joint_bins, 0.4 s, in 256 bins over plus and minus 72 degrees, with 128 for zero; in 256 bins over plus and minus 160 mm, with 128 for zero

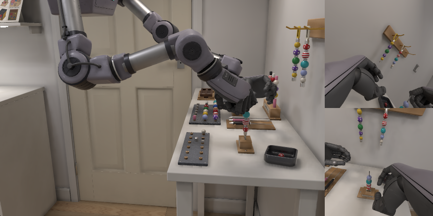R joints 8 22 102 34 -69 26, 536 -327 117, 3 43 -90, 98 -21 -7, 8, tips 16 30 108, 22 62 109, 5 43 74, -11 40 66, -27 38 59. L joints 42 -17 27 100 -43 -51, 620 -186 142, 0 -98 -19, -95 6 -29, 21, tips 15 -29 125, 22 -65 126, 5 -65 125, -12 -65 122, -32 -65 109. Torso joints 620. Base. Camera 481 -1140 338, -17 95 -25, 99 17 -2

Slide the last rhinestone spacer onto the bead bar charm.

110 134 132 141 141 114 15 128 128 128 128 126 127 128 128 128 128 128 129 128 128 129 128 128 127 129 128 127 54 128 128 128 128 128 128 128 128 128 128 128 128 128 128 128 128 128 128 128
